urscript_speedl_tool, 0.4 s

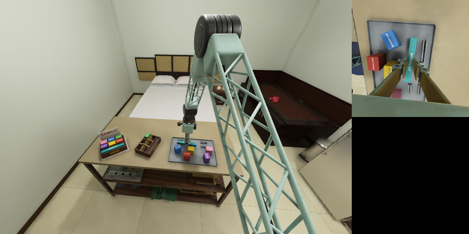R 96 796 673, 0 100 1, 19 -1 98, 22. Camera 1665, 0 61 79, 100 0 0

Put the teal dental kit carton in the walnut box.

speedl(in_tool([0.049, -0.014, -0.156, -0.01, -0.01, -0.24]), a=5)
rq_move(230)
